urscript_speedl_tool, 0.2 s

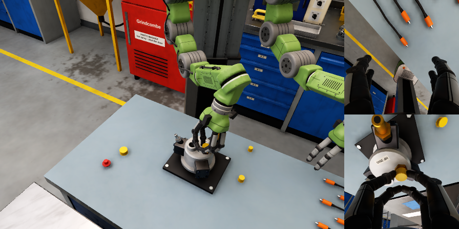R 106 650 533, -28 94 -20, 57 -1 -82, 17, tips 18 -17 146, 18 16 145, -18 4 142, -18 -6 142. L 549 695 530, 0 100 0, -94 0 -33, 126, tips 18 74 147, 18 -74 147, -18 -74 147, -18 74 147. Base. Camera 1684, 0 69 73, 100 -1 0

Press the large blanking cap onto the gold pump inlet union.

speedl(in_tool([-0.007, 0.001, -0.018, 0.00, 0.00, 0.00]), a=5) # right
rq_move(251) # right
set_thumb([0.000, 0.000, 0.000]) # right
set_index([0.000, 0.000, 0.000]) # right
set_middle([0.000, 0.000, 0.000]) # right
set_ring([0.000, 0.000, 0.000]) # right
speedl(in_tool([0.002, 0.000, 0.001, 0.00, 0.00, 0.00]), a=5) # left
rq_move(0) # left
set_thumb([0.000, 0.000, 0.000]) # left
set_index([0.000, 0.000, 0.000]) # left
set_middle([0.000, 0.000, 0.000]) # left
set_ring([0.000, 0.000, 0.000]) # left
set_base([0.000, 0.000, 0.00])
